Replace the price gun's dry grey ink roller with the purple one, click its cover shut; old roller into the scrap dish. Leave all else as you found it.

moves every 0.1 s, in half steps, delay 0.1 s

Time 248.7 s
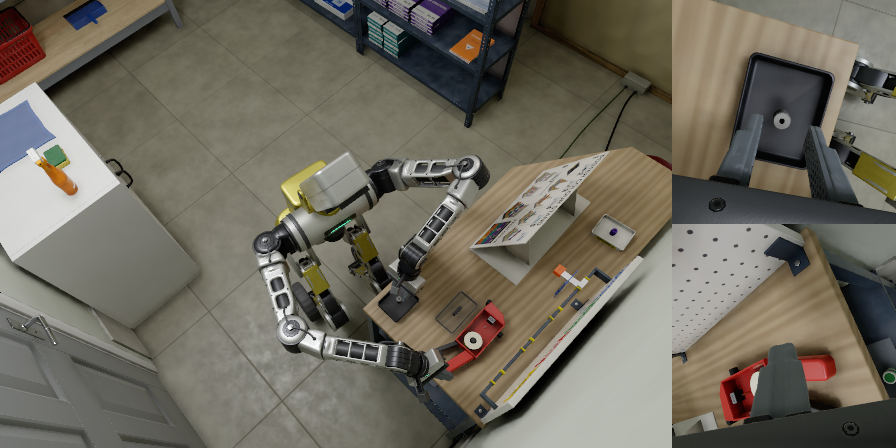C562 R546860314566574491430558458000e440827338 L514870379482597482430500572036e569801443

L500474500e499492506
hold
hold
hold
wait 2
B500500496
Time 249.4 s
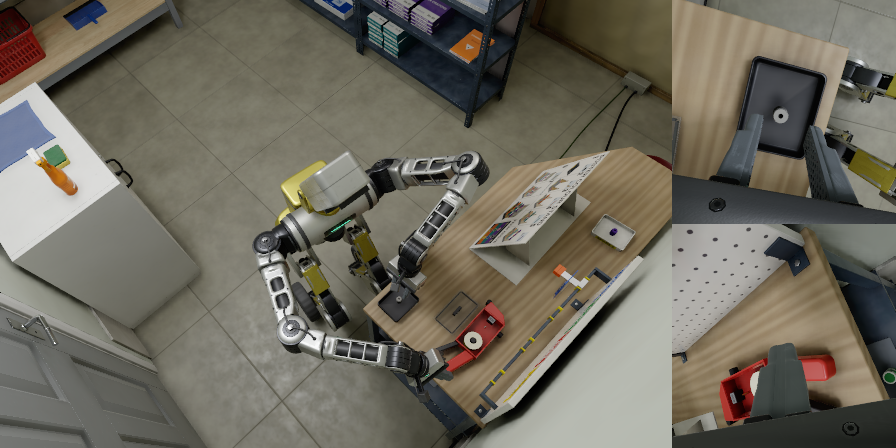C562 R546861314566574491430558458000e440827338 L514866379482597482430500572036e568799445

B500500489
B499500481
B499500473
R498500499 L498500499 B499500466
B499500459
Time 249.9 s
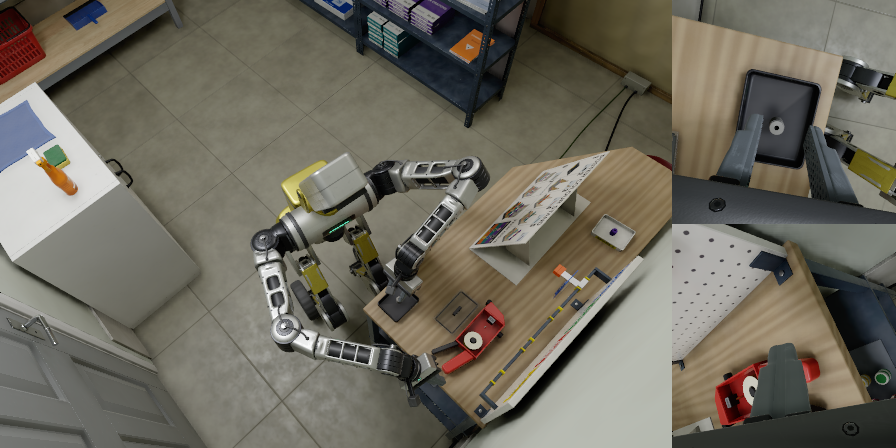C562 R538861310566574488428558462000e434827340 L511866377481597483434500575036e568799439

R498500499 L498500499500502500500 B499500452
B499500445
R498500499 B498500439
B498500434
B498500430
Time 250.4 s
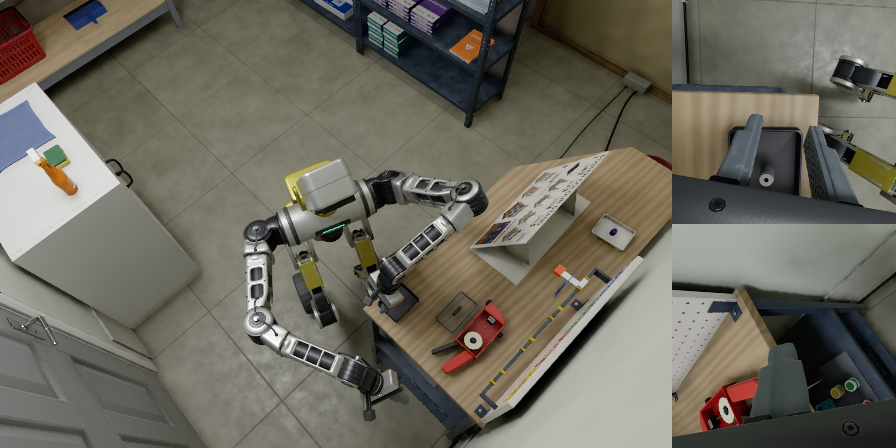C562 R510861297562574476422558476000e414827346 L496866368478597487450500587036e564799419

B498500426
B498500422
R497500501 B498500419
L498500499 B498501417
B497501416
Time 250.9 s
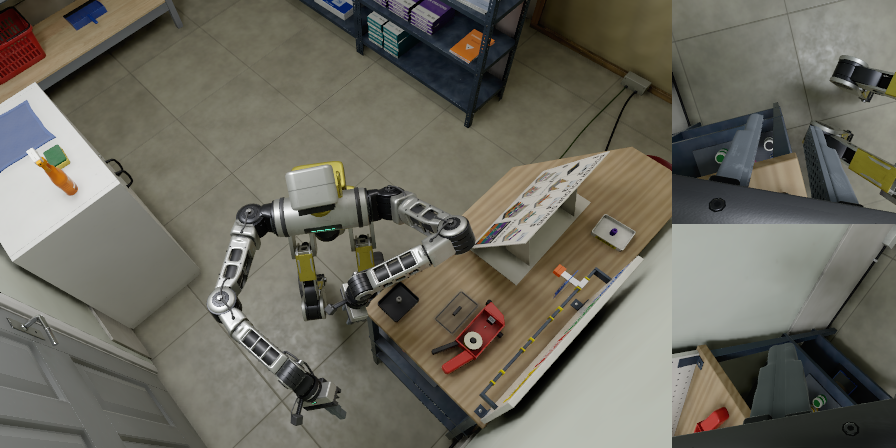C562 R465861289553574459418558499000e386827363 L471866361475597494476500597036e550799391

B497500416
B498500416
B498500417
B498500419
B498500421
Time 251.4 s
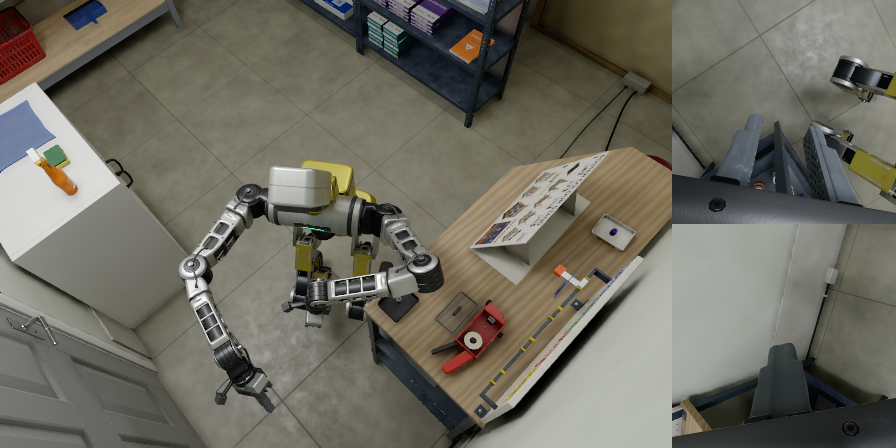C562 R414861295538574445422558524000e362827390 L442866362474597502508500600036e527799366

B498500424
B498500429
B498500434
R503500499 B498500438
B498500444
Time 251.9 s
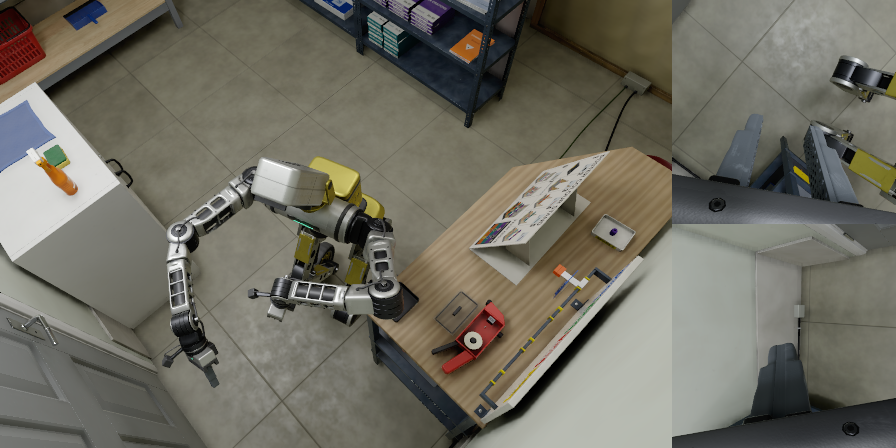C562 R373861314522574437432558544000e349827420 L418866371476597509535500594036e501799351

L503500499 B499500450
B499500457
R501500498 B499500464
B499500472
B500500479
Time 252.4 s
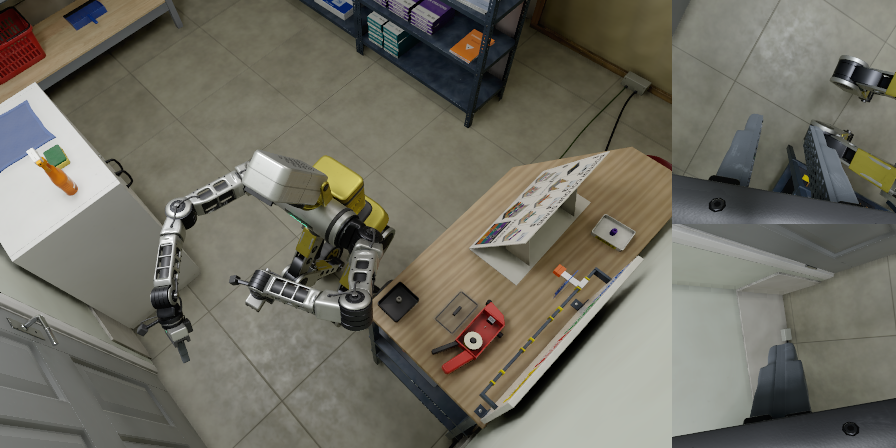C562 R350861331510574434441558556000e345827440 L405866379478597513551500586036e483799345

R501500498 B500500487
L501500498
B497500500
R501500498 B492500501
B486500500
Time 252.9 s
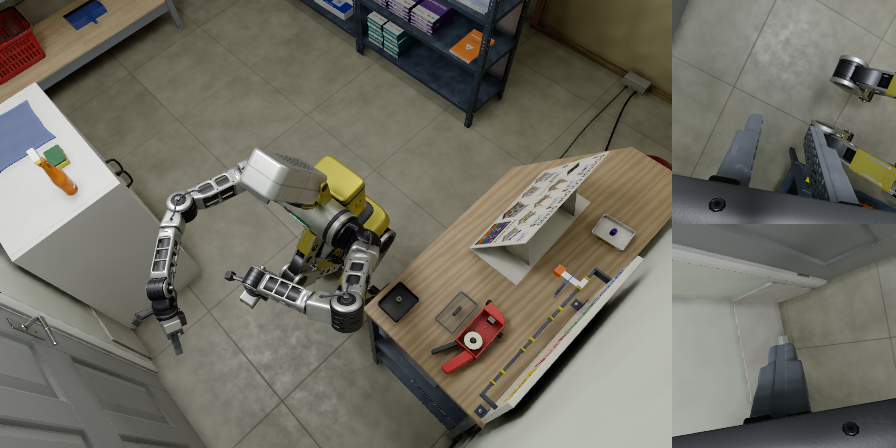C562 R346861336507574433443558559000e345827444 L402866381478597514554500584036e479799344

B481500500
B476500500
B471500500
B466500500
B461500501
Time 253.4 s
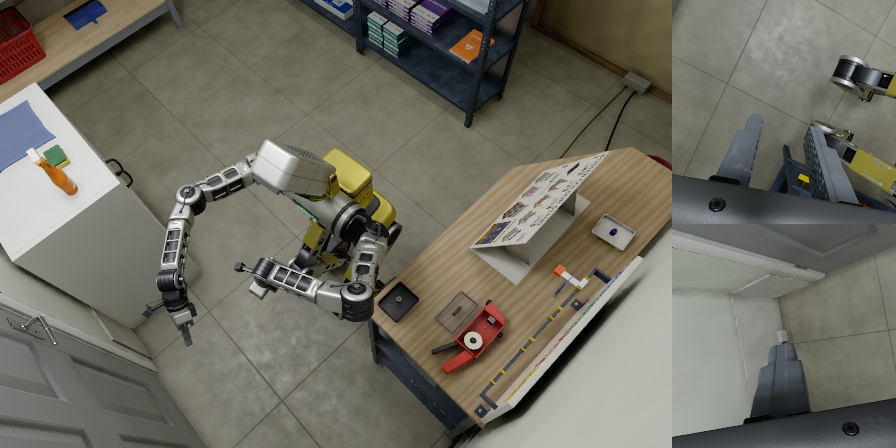C562 R353861344507574434443558559000e353827452 L410866389478597514554500584036e486799352

B456500501
B451500500
B447500500
B444500501
B440500501
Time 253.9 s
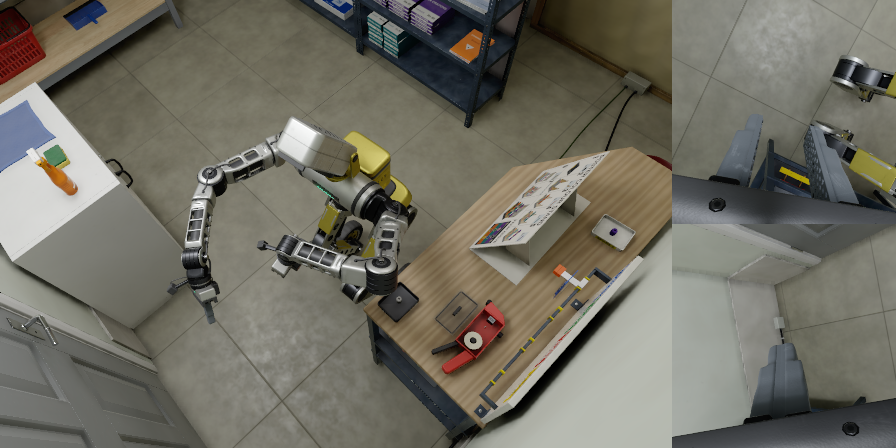C562 R370861361507574433443558558000e370827470 L427866407478597514554500584036e503799370

B437500501
B434500501
B432500501
B430500501
B428500501
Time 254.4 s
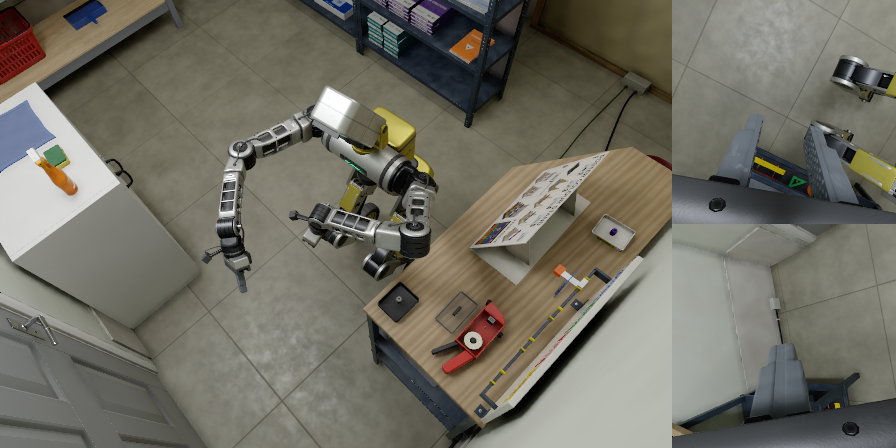C562 R394861386507574434443558558000e393827494 L450866432478597514554500584036e527799395

B426500501
B425500501
B425500501
B425500501
B425500501
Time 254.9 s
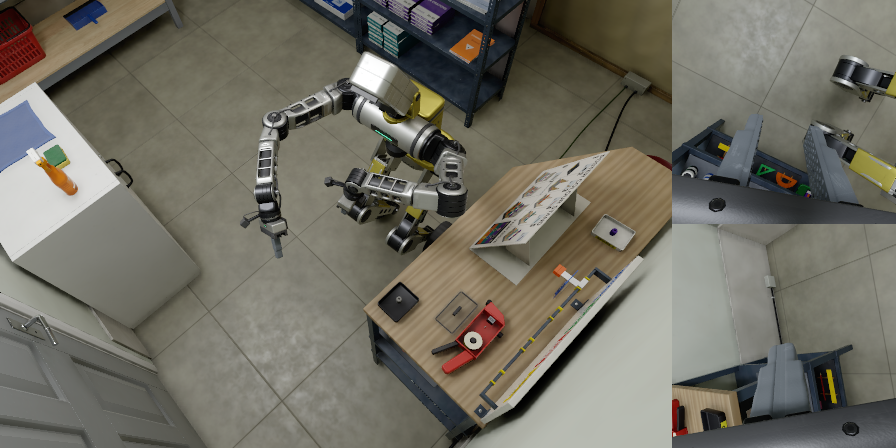C562 R422861415508574433443558558000e420827523 L478866461478597514554500584036e554799424

B426500501
B427500501
B428500501
B430500501
B433500501
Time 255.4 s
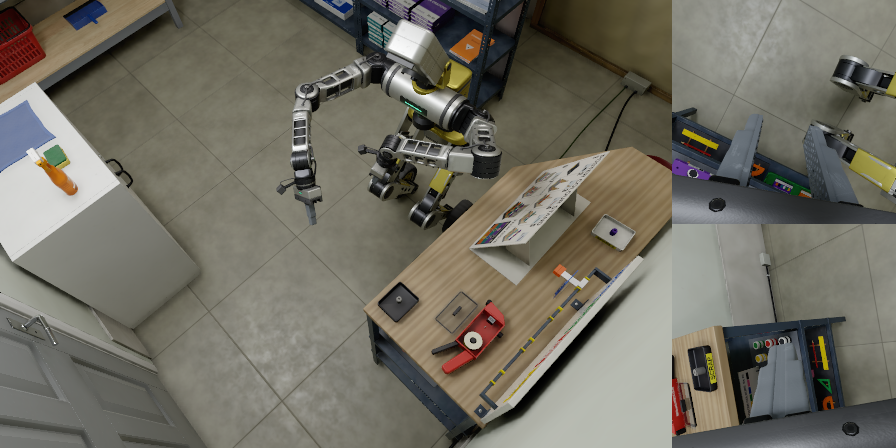C562 R449861443508574434442558558000e447827552 L505866490478597514553500585036e582799453

B436500501
B438500501
B441500501
B445500500
B449500500
